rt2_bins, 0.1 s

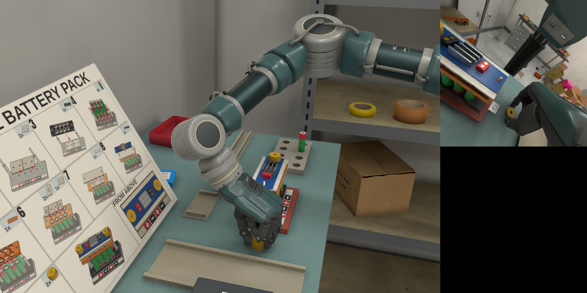R 438 32 15, 0 0 -100, -100 -6 0, 10, tips 16 29 125, 16 62 126, 7 45 62, -10 43 56, -22 42 51. Base. Camera 289 666 517, 30 -85 -44, -94 -33 0

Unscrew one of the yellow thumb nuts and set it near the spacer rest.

0 128 128 131 128 127 127 224 128 128 128 128 129 128 128 128 128 128 128 128 128 128 128 128 128 128
